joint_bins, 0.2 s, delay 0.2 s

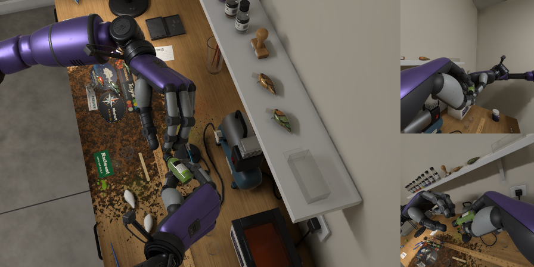R joints 87 5 -74 106 36 -59 125, 648 366 293, -6 88 -48, 100 7 1, 0, tips 27 77 216, 41 92 218, 11 90 218, -18 75 98, -39 73 89. L joints 77 81 -60 97 165 -65 -35, 627 432 349, -20 -80 -57, -63 55 -55, 36, tips 27 -51 218, 42 -113 220, 11 -113 220, -17 -70 116, -37 -69 104. Torso joints 406. Camera 544 -145 1366, 16 48 -86, 96 -29 1

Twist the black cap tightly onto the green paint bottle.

128 128 129 128 128 129 128 0 128 128 128 128 128 128 128 128 128 128 128 128 128 128 128 98 129 158 132 128 134 132 54 128 128 128 128 128 128 128 128 128 128 128 128 128 128 128 128
